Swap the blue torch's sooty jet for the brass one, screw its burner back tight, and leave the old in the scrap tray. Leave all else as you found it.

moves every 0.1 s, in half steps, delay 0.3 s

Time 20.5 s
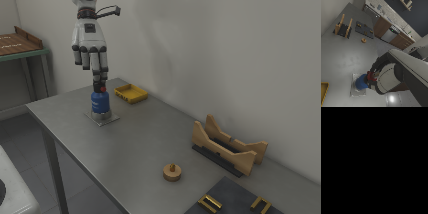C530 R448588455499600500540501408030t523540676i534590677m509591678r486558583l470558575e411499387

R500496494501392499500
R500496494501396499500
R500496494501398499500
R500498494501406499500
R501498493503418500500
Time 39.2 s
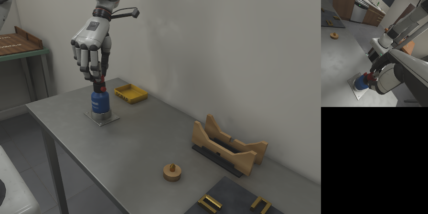C530 R448587455500600499471499404030t522539676i534589678m509591678r486557591l470556582e419505393

R497494497499390499500r500501496l500501497
R499494496500388500500
R499494496501390499500r499501496l500501497
R499494496501392499500
R499494496501392499500
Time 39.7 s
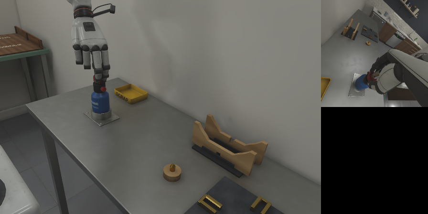C530 R448587455499600500552500414029t522540677i534589678m508590678r486558585l470558576e408496383

R499494496501396499500t500520495m500492497r500502498l500501498
R499494493501400499500
R499494493503404500500
R500494494503420500500r499502499
R500494494503432500500
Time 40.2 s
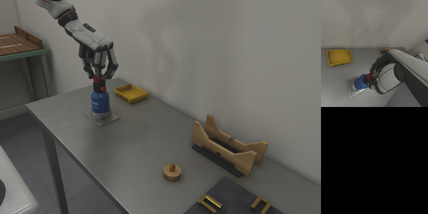C530 R448587456499600499600501498029t522539677i534589678m508590678r486559581l469559573e402484356

R500496494503440500500
R501496493503446500500
R501496493501456501500
R503496494501462501500
R503496494501464501500t499518495i498488497m500490497
